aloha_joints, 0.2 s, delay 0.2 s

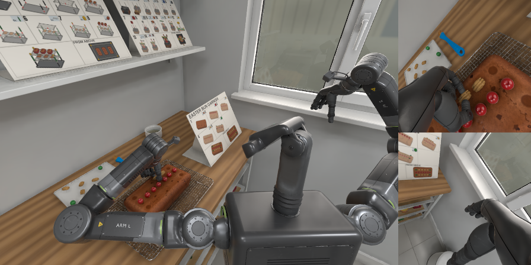R joints 139 52 -66 96 -87 115 -135, 421 -277 351, 0 0 -100, 100 0 0, 96, tips 15 -12 123, 21 106 124, 4 106 125, -13 107 122, -28 104 102. L joints 137 91 -98 133 84 -109 81, 340 397 87, -15 -15 -98, -70 -68 21, 5, tips 17 -33 106, 18 -61 107, 6 -45 63, -10 -43 55, -22 -42 51. Torso joints 169. Base. Camera -256 229 679, 85 -2 -52, -3 -100 0
[2.387, 1.588, -1.703, 2.313, 1.461, -1.899, 1.410, 0.05, 0.017, -0.033, 0.106, 0.018, -0.061, 0.107, 0.006, -0.045, 0.063, -0.010, -0.043, 0.055, -0.022, -0.042, 0.051, 2.422, 0.913, -1.151, 1.678, -1.510, 2.002, -2.359, 1.00, 0.015, -0.012, 0.123, 0.021, 0.106, 0.124, 0.004, 0.106, 0.125, -0.013, 0.107, 0.122, -0.028, 0.104, 0.102, 0.169, 0.000, 0.000, 0.000]

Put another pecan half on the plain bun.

[2.387, 1.588, -1.703, 2.313, 1.460, -1.900, 1.410, 0.04, 0.017, -0.033, 0.106, 0.018, -0.061, 0.108, 0.006, -0.044, 0.063, -0.011, -0.044, 0.055, -0.022, -0.042, 0.051, 2.422, 0.913, -1.151, 1.678, -1.510, 2.001, -2.359, 1.00, 0.015, -0.012, 0.123, 0.021, 0.106, 0.124, 0.004, 0.106, 0.125, -0.013, 0.107, 0.122, -0.028, 0.104, 0.102, 0.169, 0.000, 0.000, 0.000]
